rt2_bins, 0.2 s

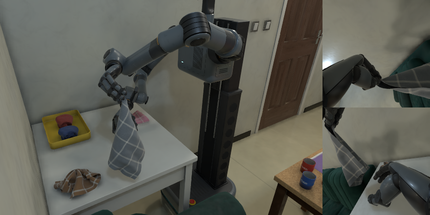R 538 104 916, -8 84 -53, 100 10 1, 46, tips 17 15 124, 26 78 125, 6 78 125, -15 78 121. L 610 226 1140, -20 83 -52, -86 -41 -31, 0, tips 14 -42 123, 24 -50 125, 6 -49 126, -13 -48 121. Base. Camera 861 925 1477, -46 -76 -46, -86 51 0

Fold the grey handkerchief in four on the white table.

0 137 129 135 139 130 130 163 129 135 126 128 125 127 128 127 127 128 128 128 128 128 128 128 128 128 255 128 128 128 128 128 128 128 128 128 128 128 128 128 128 128
